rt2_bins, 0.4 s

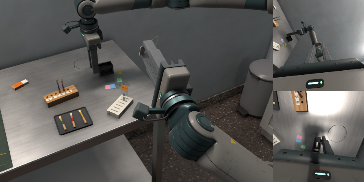R 615 -696 39, 0 0 -100, -10 -100 0, 32. L 596 -298 321, -19 -98 12, -7 13 99, 26. Camera 889 207 678, -35 -69 -64, -88 47 -2

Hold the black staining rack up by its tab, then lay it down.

0 128 128 127 128 128 128 212 128 128 128 128 128 128 207
